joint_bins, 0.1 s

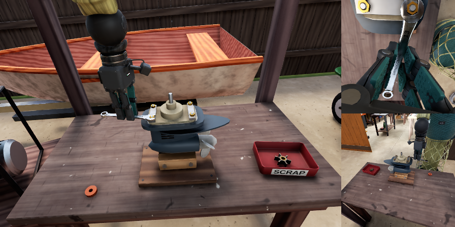R joints 140 -9 8 114 5 -27 100, 656 -95 255, -2 0 -100, -100 4 2, 13. Torso joints 703. Base. Camera 236 -330 553, 80 20 -56, 20 -98 -7

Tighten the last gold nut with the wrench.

128 127 127 127 131 127 131 0 128 128 128 128
